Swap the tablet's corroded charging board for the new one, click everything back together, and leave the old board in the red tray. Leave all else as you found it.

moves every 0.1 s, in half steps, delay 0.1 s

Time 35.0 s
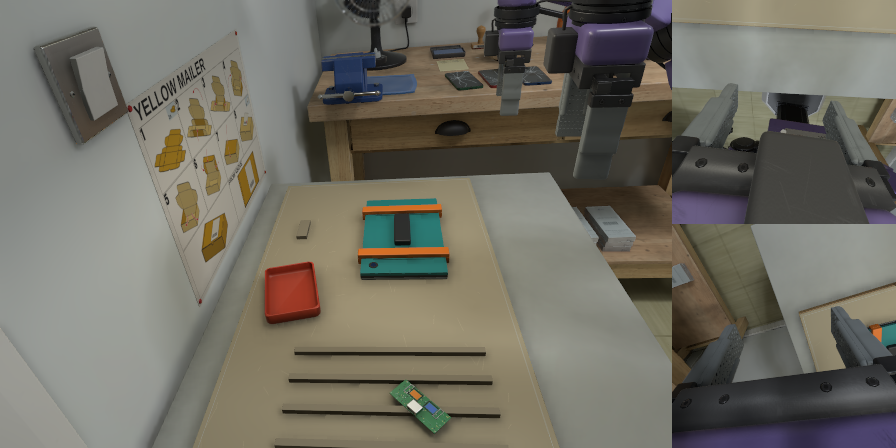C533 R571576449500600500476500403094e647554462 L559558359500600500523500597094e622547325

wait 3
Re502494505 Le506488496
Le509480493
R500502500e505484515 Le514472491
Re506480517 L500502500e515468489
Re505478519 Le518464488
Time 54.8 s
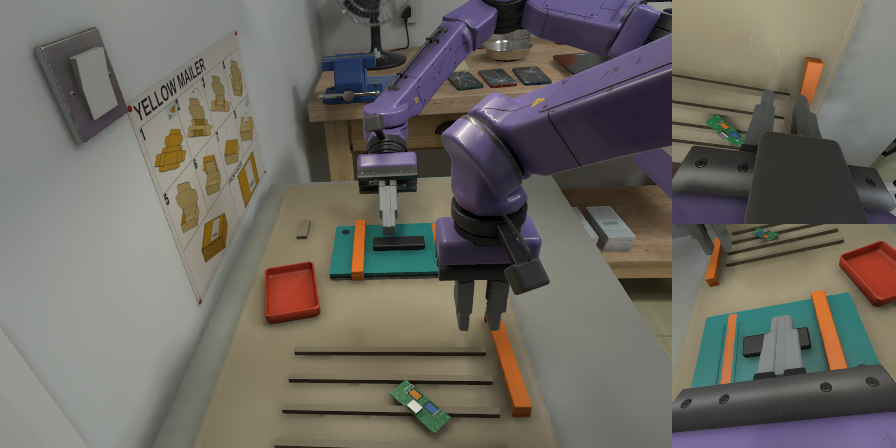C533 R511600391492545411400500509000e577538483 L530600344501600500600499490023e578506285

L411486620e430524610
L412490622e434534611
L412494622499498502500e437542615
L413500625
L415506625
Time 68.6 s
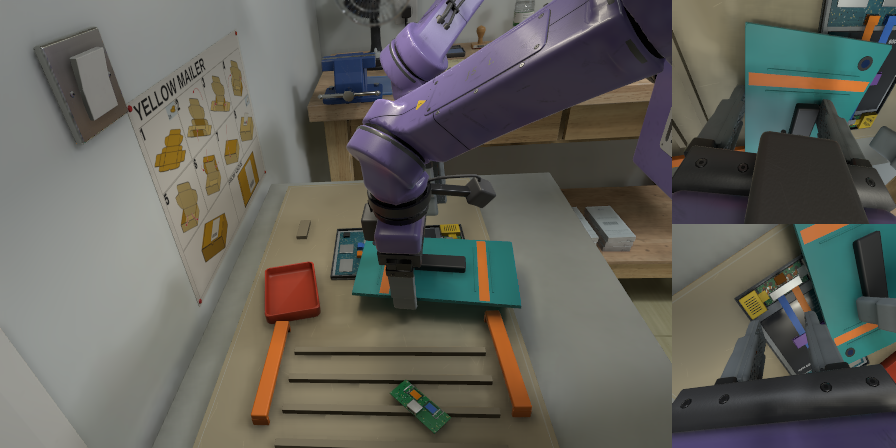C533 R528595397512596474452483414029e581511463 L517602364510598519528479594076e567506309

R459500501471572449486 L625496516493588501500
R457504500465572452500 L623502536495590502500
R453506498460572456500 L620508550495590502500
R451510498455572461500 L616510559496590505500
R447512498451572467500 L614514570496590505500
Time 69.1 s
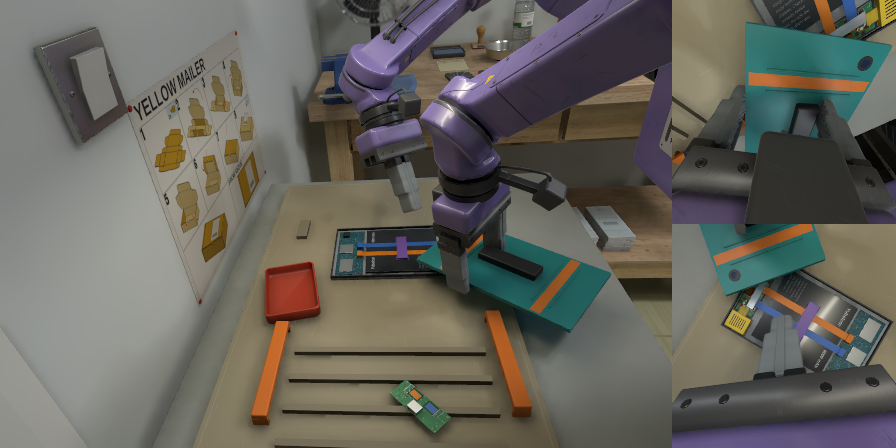C533 R520595396523581447414491449000e575521466 L540602368515599508575483564076e573502306

R446516500449572471500 L611518577498590506500e489502554
R444522499447570477500 L609526583499588504500
R445530502448566484500 L602532584500586504500
R454536501457554489500 L588538576501574503500
R466540504468542494500 L574540564501560503500
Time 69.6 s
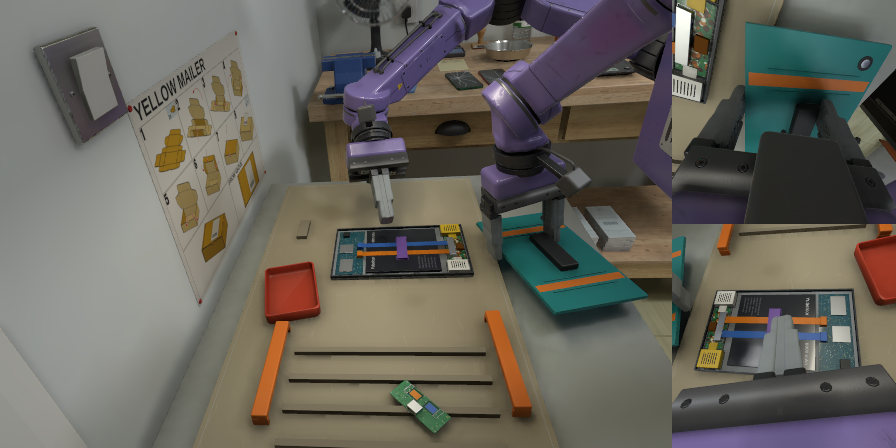C533 R510599396503555417400498494000e575533477 L561606383513599497599488511076e571502317

R480530503 L549538543501540503500
L527532524
L512522509500510500500
L503512503500504500512
L502506501
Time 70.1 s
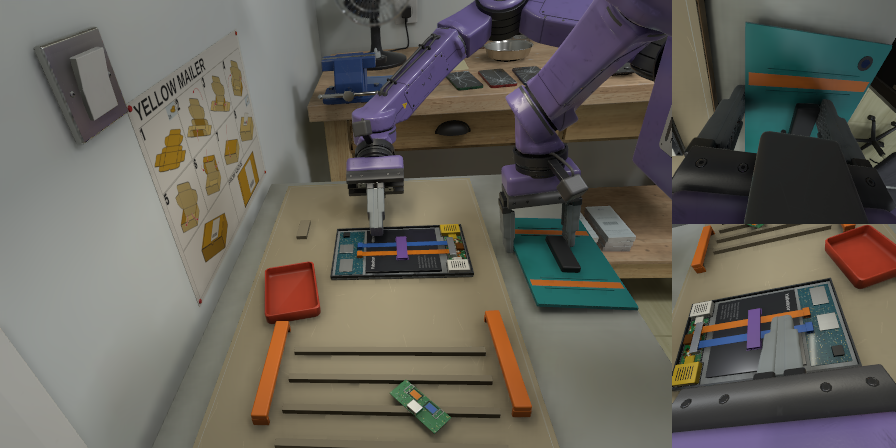C533 R506604396492546411400500509000e576541483 L569613390511599495599489488078e569505328

hold
hold
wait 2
L496482500500496500500
L485466500500486500500
L458452503502464501500
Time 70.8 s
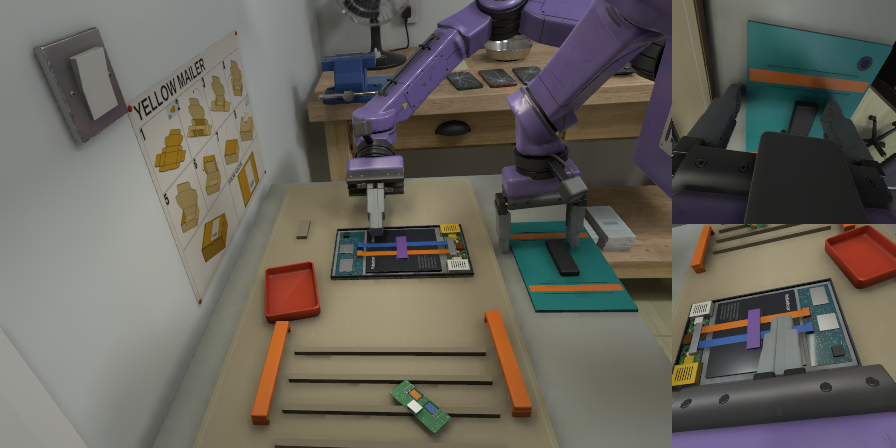C533 R506604396492546411400500509000e576541483 L569613390510599495599489489088e569505328

L432452503501442503500e513484477
L410460503502422505500e513486488
L398468502501412507474e513490499
L393474503500408506500e511492511
L392480502500406506500e509496521
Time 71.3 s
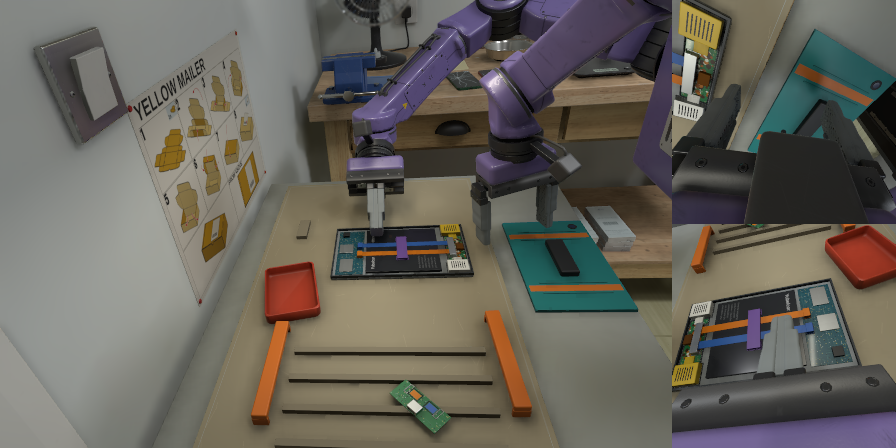C533 R506604396492546412400500509000e576541483 L556605391509600499597491525087e572502325

L392484502497406507500e505500530
L390490501497406507500e504504538
L390494501497406507500e499510545
L390500501497406507500e495518550
L394506501495408507500e490526552
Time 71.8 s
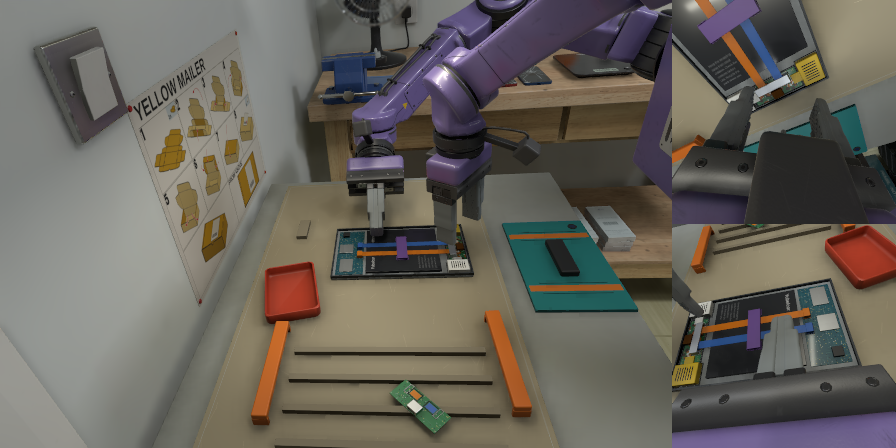C533 R506604396492546412400500509000e576541483 L536602391505600502564495577062e573502331

L400514501495414507500
L418522500496430505500
L440528500497448503500
L463522500499468504500
L483514500499484502500
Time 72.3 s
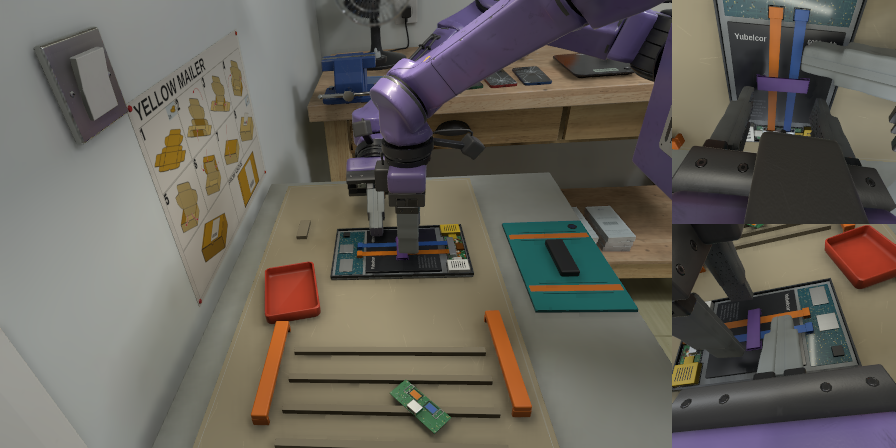C533 R506604396492546412400500509000e576541483 L518604391501600500516500599062e570508340

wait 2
L500500500
hold
R500502500 L500502500
R500508500 L500510500
R501514498 L500518500
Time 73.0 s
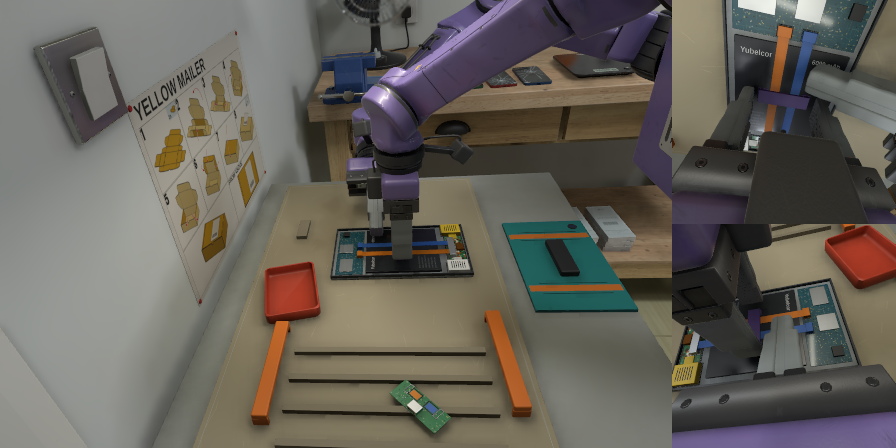C533 R506604396492546411400500509000e576541483 L516606391500600500509500600062e569509342

R501514498 L500518500
hold
hold
R500502500
L501500498500500500460
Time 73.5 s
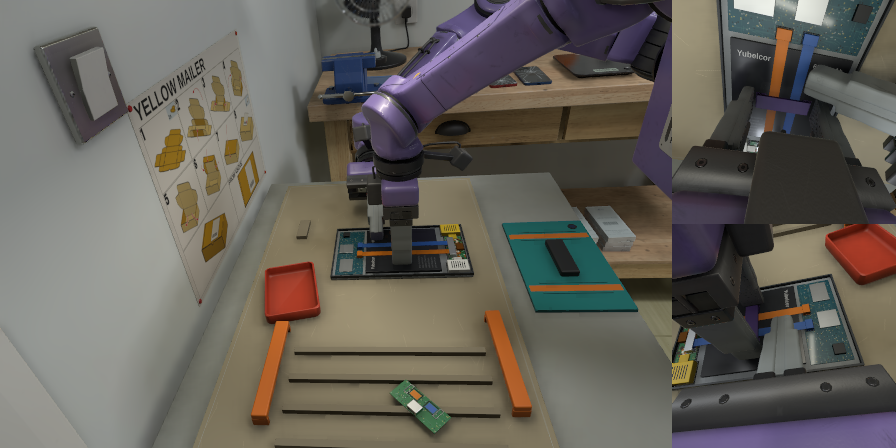C533 R506606396492546411400500509000e575542482 L515609391500600500509500600062e568511342

L501500498500500500460
L500500500500500500460
L500500500500500500490
L500500500500500500490
R500508500 L500498500500500500490
R500514500 L500494500
R500518500500500500500 L500488500
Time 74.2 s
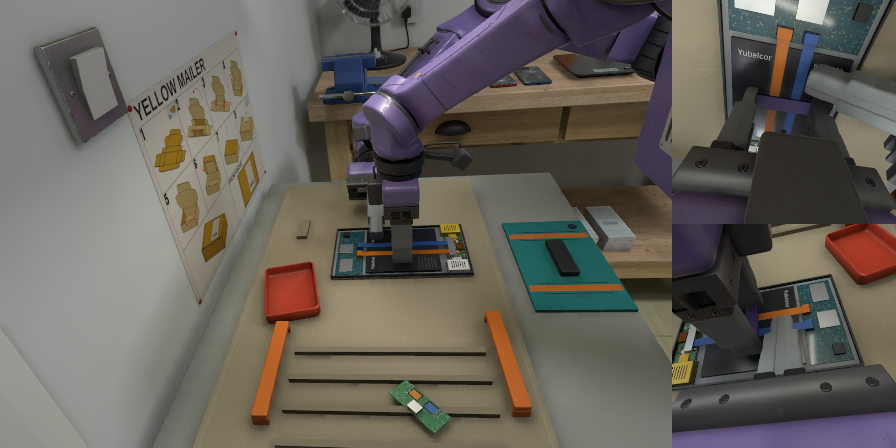C533 R506606396492546411400500509000e575542482 L516609391500600500509500600055e568510342

R502522501500500500500 L500480500
L500474500
L498478499
R499512502 L496486500
R500504500 L496492500
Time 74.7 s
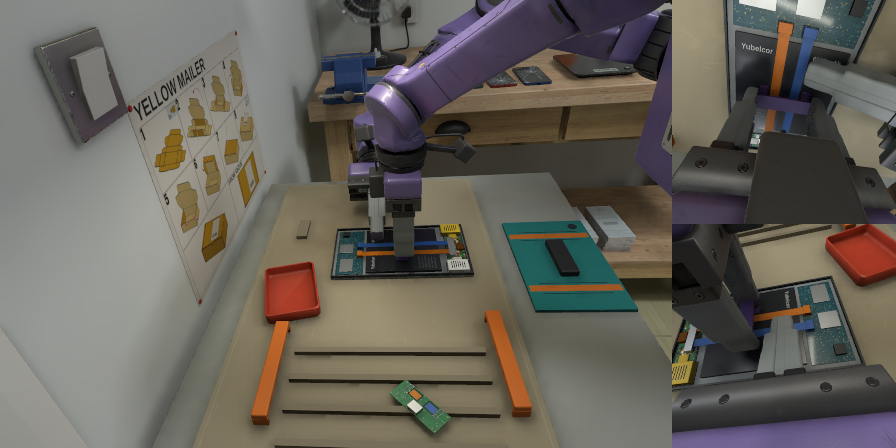C533 R506606396491544410400499509000e575544483 L516605391500600500509500600055e570509341

R500502500
hold
hold
hold
L503488488
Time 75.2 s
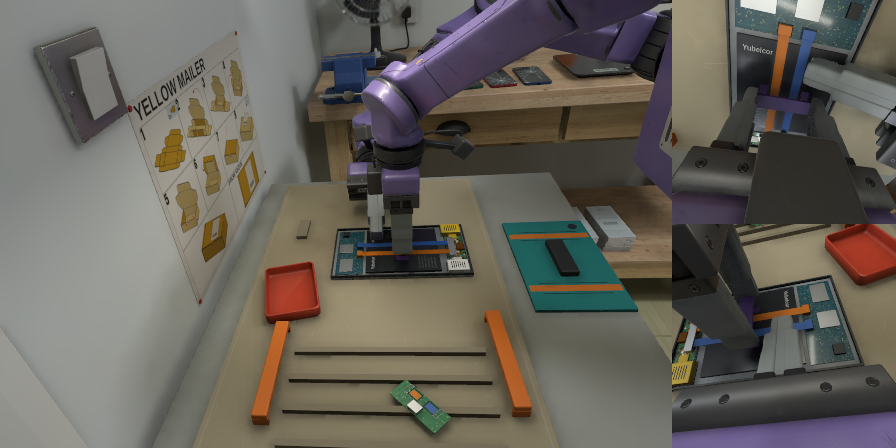C533 R506606396492545411400500509000e576543483 L516604391500600500509500600055e570509341

R503500499 L504478474
R518492499e510496513 L508476443
R538482496 L513482413
R569478493 L519494389
R596480491 L523504373
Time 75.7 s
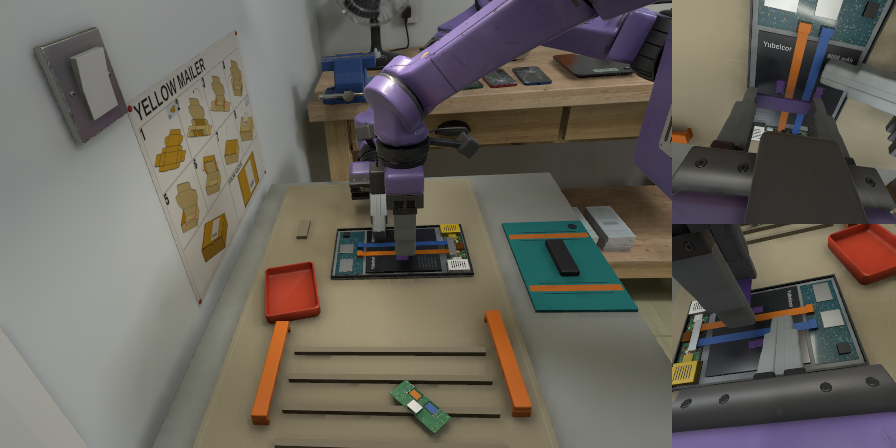C533 R509605396492545411400500509000e578541485 L517601382500600500509500600055e573503334

R599492490 L523516367
R583502492 L523528372e512478421
R553508496 L519538387
L515544409
L509542439
